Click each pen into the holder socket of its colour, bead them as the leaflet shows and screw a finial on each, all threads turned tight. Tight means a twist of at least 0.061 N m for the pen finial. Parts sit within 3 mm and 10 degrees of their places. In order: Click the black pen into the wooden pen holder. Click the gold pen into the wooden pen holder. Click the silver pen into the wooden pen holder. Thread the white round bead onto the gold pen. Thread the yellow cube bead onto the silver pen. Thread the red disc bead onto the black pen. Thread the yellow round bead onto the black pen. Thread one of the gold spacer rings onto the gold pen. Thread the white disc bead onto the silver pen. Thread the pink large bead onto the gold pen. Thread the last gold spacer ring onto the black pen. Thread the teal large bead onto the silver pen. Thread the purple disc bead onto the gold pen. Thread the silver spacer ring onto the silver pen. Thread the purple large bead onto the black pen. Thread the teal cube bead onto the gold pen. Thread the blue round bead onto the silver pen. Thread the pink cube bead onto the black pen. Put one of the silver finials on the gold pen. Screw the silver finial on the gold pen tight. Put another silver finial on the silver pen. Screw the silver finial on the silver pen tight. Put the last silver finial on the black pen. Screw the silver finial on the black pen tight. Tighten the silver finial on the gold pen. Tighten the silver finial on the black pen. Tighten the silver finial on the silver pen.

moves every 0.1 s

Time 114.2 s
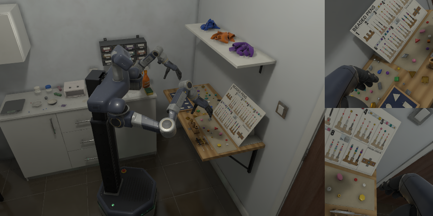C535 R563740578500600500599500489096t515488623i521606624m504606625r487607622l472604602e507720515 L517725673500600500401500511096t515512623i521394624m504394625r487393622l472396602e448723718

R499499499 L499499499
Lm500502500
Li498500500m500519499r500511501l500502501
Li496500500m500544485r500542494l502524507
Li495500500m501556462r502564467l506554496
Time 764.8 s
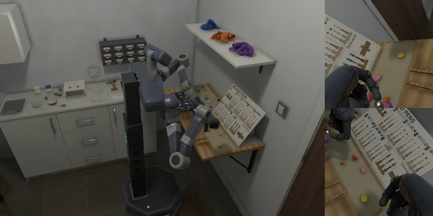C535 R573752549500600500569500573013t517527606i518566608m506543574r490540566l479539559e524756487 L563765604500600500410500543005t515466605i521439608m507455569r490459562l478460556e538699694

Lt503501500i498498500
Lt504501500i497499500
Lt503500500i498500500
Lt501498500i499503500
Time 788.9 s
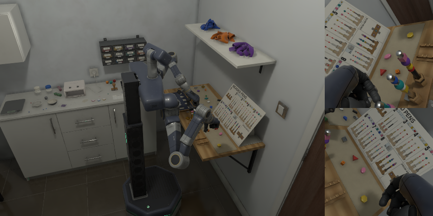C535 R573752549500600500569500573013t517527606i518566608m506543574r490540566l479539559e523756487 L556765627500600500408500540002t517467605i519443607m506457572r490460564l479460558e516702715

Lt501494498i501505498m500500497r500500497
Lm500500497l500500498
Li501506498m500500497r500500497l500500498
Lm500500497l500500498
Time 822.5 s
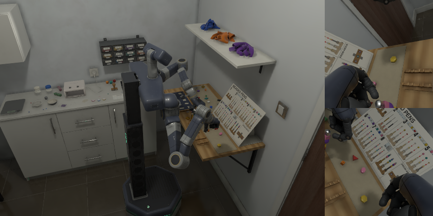C535 R573752549500600500569500573013t517527606i518566608m506543574r490540566l479539559e523756487 L563765605500600499417500555011t518472606i518435607m506457574r490460566l478461559e537710699

L498500500500491500500
L499499500500489500500
L499499501500487500500
L498500501500485499500
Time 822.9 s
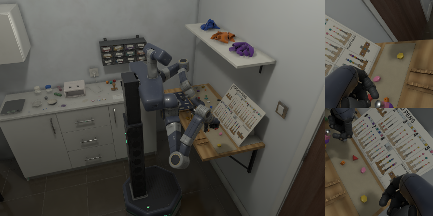C535 R573752549500600500569500573013t517527606i518566608m506543574r490540566l479539559e523756487 L563765605500600499409500541011t517472607i518435608m506457574r490460566l478461559e540709695

L498500501501483499500e511494483
L498500500501483500500
L498500500500483500500
L499500501500482500500e510496481
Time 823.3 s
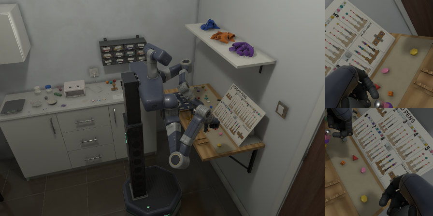C535 R573752549500600500569500573013t517527606i518566608m506543574r490540566l479539559e523756487 L563765605501600499401501516011t517472607i518435608m506457574r490460566l478461559e545708688

L499500501500482500500
L498500500500483500500
L498501500500483500500
L498500501501483500500e508500481
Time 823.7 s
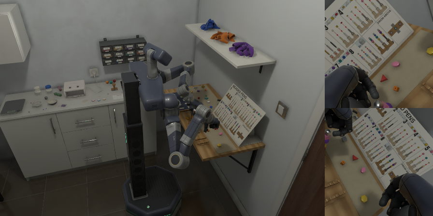C535 R573752549500600500569500573013t517527606i518566608m506543574r490540566l479539559e523756487 L562765605500600499401500489011t517472607i518435608m506457574r490460566l478461559e549707679

L498500501501483500500
L498500500500484500500e504491481
L499501500500486500500e502484484
L499500501500488500500e500482486
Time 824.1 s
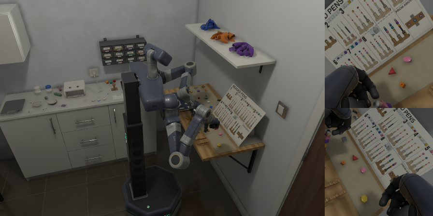C535 R573752549500600500569500573013t517527606i518566608m506543574r490540566l479539559e523756487 L562766605500600500406500465011t517472607i518435608m506457574r490460566l478461559e551704671

L498500501500490500500e500486489
L499500501500492500500e500491491
L499503501500495500500
L499507501
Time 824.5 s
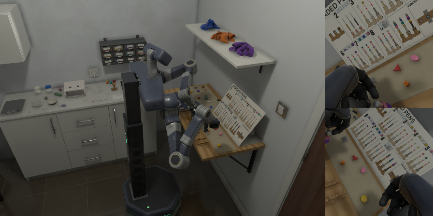C535 R573752549500600500569500573013t517527606i518566608m506543574r490540566l479539559e523756487 L562766605500600500411500454011t517472607i518435608m506457574r490460566l478461559e551700667

L498506500
hold
hold
L499499501t500496500i500504500
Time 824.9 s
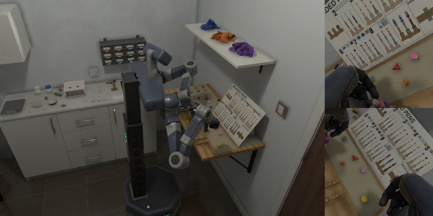C535 R573752549500600500569500573013t517527606i518566608m506543574r490540566l479539559e523756487 L562768605500600500411500454011t517472607i518435608m506457574r490460566l478461559e551701667

Lt500495500i500505500
L498499501i501506500
L498499501i501506500
Lt500498500i501506500
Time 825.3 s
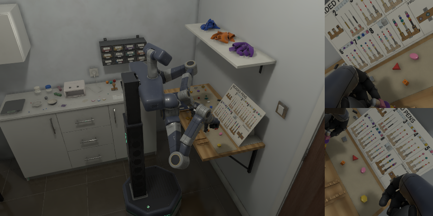C535 R573752549500600500569500573013t517527606i518566608m506543574r490540566l479539559e523756487 L562768605500600500411500454003t517467607i518441609m506457574r490460566l478461559e551701667

Lt500502499i500503499
Lt500499497i500504497m500500499
Lt501494496i501507495m500500497r500500497l501500498
Lt501490495i502509494
L498499500500500500500m500500497l501499497
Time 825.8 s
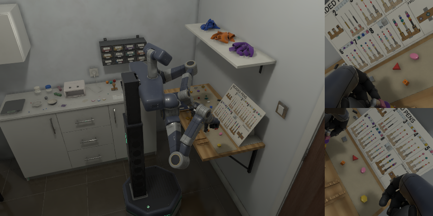C535 R573752549500600500569500573013t517527606i518566608m506543574r490540566l479539559e523756487 L562768605500600500411500454002t518467606i518442608m506457571r491460563l479461557e551701667

Lt501490495i502511494m500500497r500500497
Lt501490496m500500497l500500498
L499499501500501500500m500500497r500500497l500500498
L499499501500506500500m500500497r500500497l500500498
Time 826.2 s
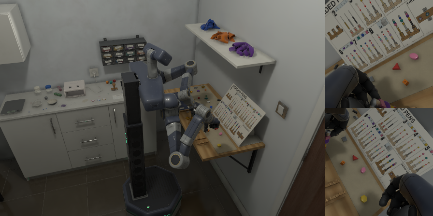C535 R573752549500600500569500573013t517527606i518566608m506543574r490540566l479539559e523756487 L562768605500600500410500456002t518466606i518443608m506456568r491460560l479460555e551701667

L499499501500512500500e496495511
L499500501500515500500m500500497r499499497l500499498
L499500501500515500500
L500500500500515500500
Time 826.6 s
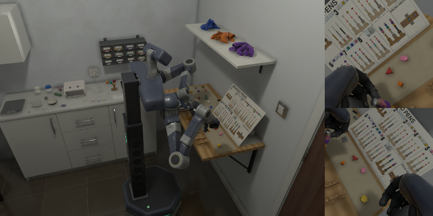C535 R573752549500600500569500573013t517527606i518566608m506543574r490540566l479539559e523756487 L562768605500600500403500476002t520467606i518442609m507456565r490459557l478459552e549699672

L500500500500515500500t499490495m500499498r500499499l500499498
L499500500499510500500
hold
Lt497490495i503512493r500499499
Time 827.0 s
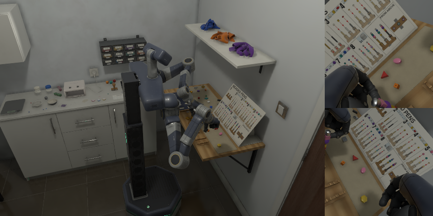C535 R573752549500600500569500573013t517527606i518566608m506543574r490540566l479539559e523756487 L562768605500600500401500487003t521467607i518442609m506455563r490458557l478458551e548700677

hold
hold
hold
hold
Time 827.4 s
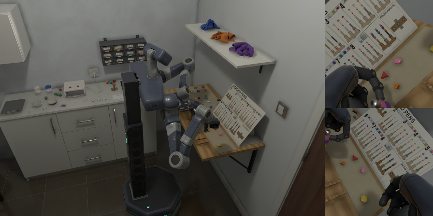C535 R573752549500600500569500573013t517527606i518566608m506543574r490540566l479539559e523756487 L563768605500600500401500487002t518467606i525443609m506455563r490458556l478458551e548700677

Lt500492496r500499500
Lt500497499i497505497
Lt500501500i500499500r500501500
Lt501503500i501498500r500501500
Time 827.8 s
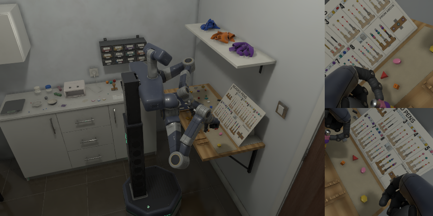C535 R573752549500600500569500573013t517527606i518566608m506543574r490540566l479539559e523756487 L562768605500600500401500487004t517467607i524442609m506455563r490458556l478458551e548700677

Lt501504500i502497500
Lt500505500i501496500
Li498492499m500501505r500502502l500501501
Lt500501500i496494499m500500506r500501506l501502505
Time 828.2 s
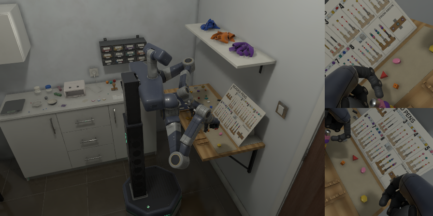C535 R573752549500600500569500573013t517527606i518566608m506543574r490540566l479539559e523756487 L562768605500600500401500487012t518472607i524435609m507456565r490459557l478459551e548700677

Li495497499m500500506r500501505l500502504
Lt500499500i495500500m500500506
Lm500501505r500500502l501502503
Li498500500r500500502
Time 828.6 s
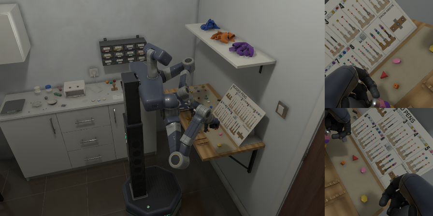C535 R573752549500600500569500573013t517527606i518566608m506543574r490540566l479539559e523756487 L562768605500600500401500487011t518472607i519434608m506457573r490460562l479462556e548700677

Li499500499m500500502
Lr500500502l500500501
Li499500500r500500502l500499501
hold
Lr500500502l500499501
L499499501l500500501
L499493501l500500501e497492500
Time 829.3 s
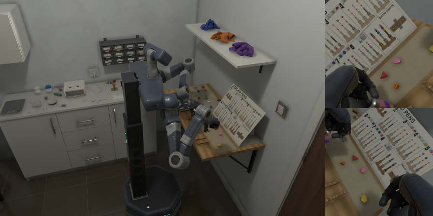C535 R573752549500600500569500573013t517527606i518566608m506543574r490540566l479539559e523756487 L562768605500600500401500487011t518472607i517434608m507456574r490460566l479461559e548700677

L498485502e495488502
L495479510500503500500e490489515
L492478520500507500500
L489483533500511500500
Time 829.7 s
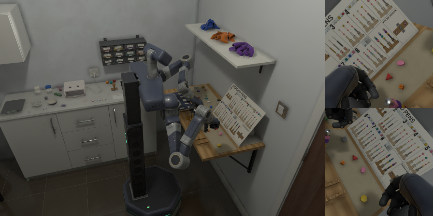C535 R573752548500600500569500573013t517527606i518566608m506543574r490540566l479539559e523756487 L561760609500600500400500492011t518472607i517434608m507456574r490460566l479461559e543695684

L486489543500514500500
L485493546500516500500
L484494544500517500500e442526562
L484494544500517500500e432535556
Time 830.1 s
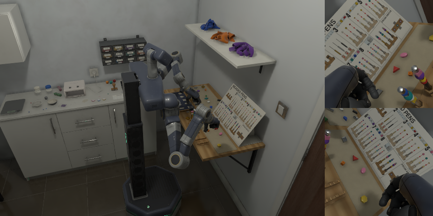C535 R573752549500600500569500573013t517527606i518566608m506543574r490540566l479539559e523756487 L555756628500600500401500516011t518471607i517434608m507456574r490460566l479461559e522700711

L485493544500517500500
L486494542500516500500
L488495538500513500500
L490496529501509500500
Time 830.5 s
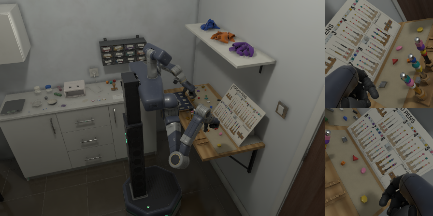C535 R573752549500600500569500573013t517527606i518566608m506543574r490540566l479539559e523756487 L549753646500600499407500538011t518471607i517434608m507456574r490460566l479461559e489715726

L493497520501506500500
L497498511
Le494499501
L499500500
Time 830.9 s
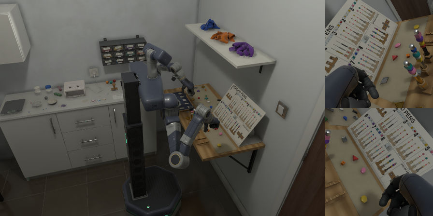C535 R573752549500600500569500573013t517527606i518566608m506543574r490540566l479539559e523756487 L548752651500600500410500543011t518471607i517434608m507456574r490460566l479461559e480719726

hold
L499500500500501500500
hold
L499500497500499500500t500499499i500502499
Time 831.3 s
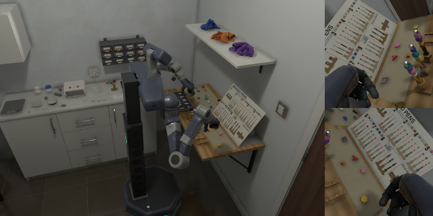C535 R573752549500600500569500573013t517527606i518566608m506543574r490540566l479539559e523756487 L548753651500600500410500544011t518471607i517434608m507456574r490460566l479461559e480719726

L501501491500497500500t500496498i501504498m500500498r500500498l500499499
L504501484500495500500t500499500i500501500m500500501r499500500l500500501
L506502477500492500500m500500501l500500501
L508503470500489500500r500500501
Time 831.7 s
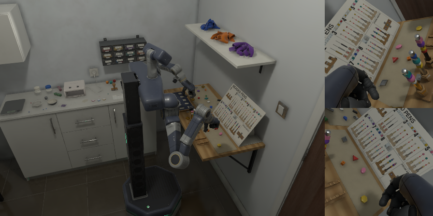C535 R573752549500600500569500573013t517527606i518566608m506543574r490540566l479539559e523756487 L549753645500600500407500536009t518470606i518436608m507457574r490460566l479461560e491713725

L509504464500486500500e565466477
L510505461500483500500
L511507461500482500500
L510508463500484499500
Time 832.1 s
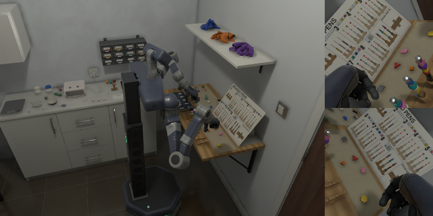C535 R573752549500600500569500573013t517527606i518566608m506543574r490540566l479539559e523756487 L554756629499600500401499513009t518470606i517435608m507457574r490460566l479461560e521700711

L509509467500487499500
L507509474500490500500e535494461
L504507482500493500500
L502504490499496499500
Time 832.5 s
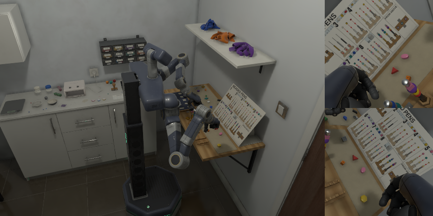C535 R573752549500600500569500573013t517527606i518566608m506543574r490540566l479539559e523756487 L558760617499600501400499497009t518470606i517435608m507457574r490460566l479461560e538697694

L500501496
hold
L498500501500500500500
hold
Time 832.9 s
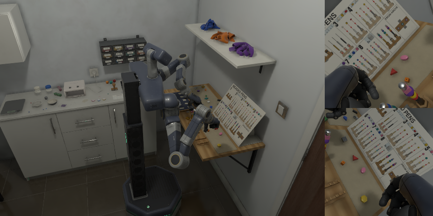C535 R573752549500600500569500573013t517527606i518566608m506543574r490540566l479539559e523756487 L559761616500600500400500496009t518470606i517435608m507457574r490460566l479461560e539698692

hold
L499502501
L499505501
L499508502
L499508501500500500500
